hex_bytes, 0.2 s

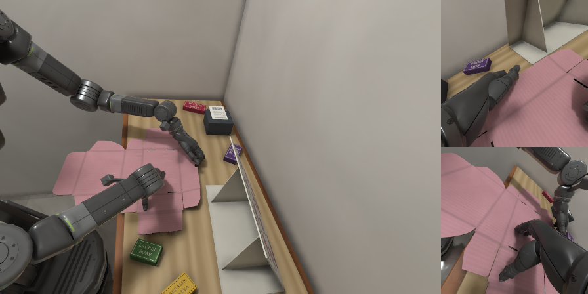R -121 687 509, 1 100 3, -10 -3 99, 96, tips 15 -13 123, 21 106 124, 5 106 124, -13 107 122, -28 104 102. L -10 698 674, -2 94 -34, -100 0 4, 0, tips 65 -96 80, 22 -81 105, 5 -84 111, -13 -78 105, -32 -69 91. Base. Camera 716, 12 65 75, 98 -19 0

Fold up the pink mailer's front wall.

8008008008008008000008008008008008008007EF80580A80080080080080080082E83479F800800800FFF8008008008028097F4800800800800800800800800800800800800
